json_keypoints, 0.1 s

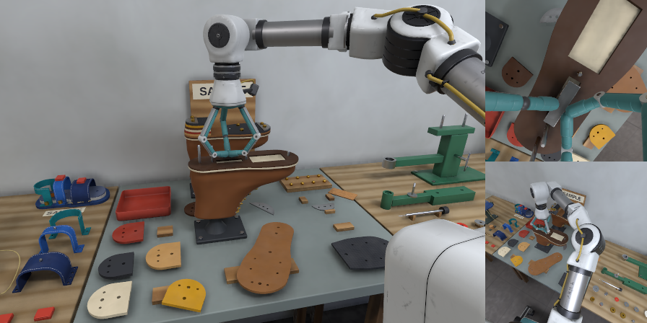R 632 76 194, 0 0 -100, -99 14 0, 8, tips 0 -17 167, 2 5 166, -8 5 165. Base. Camera -33 283 485, 87 -32 -38, -34 -94 0
{"arm": {"points": [631.4, 75.9, 314.1, 645.6, 73.6, 194.2, 617.6, 77.6, 194.1], "thumb": [0.0, -16.6, 166.5], "index": [1.8, 5.4, 165.8], "middle": [-7.6, 5.3, 165.1]}, "base": [0.0, 0.0, 0.000]}

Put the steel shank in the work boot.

{"arm": {"points": [629.8, 77.2, 313.1, 641.2, 73.8, 193.2, 620.9, 76.3, 193.0], "thumb": [0.0, -3.1, 159.1], "index": [-6.8, -5.1, 159.3], "middle": [0.4, -1.6, 160.0]}, "base": [0.0, -0.1, 0.000]}
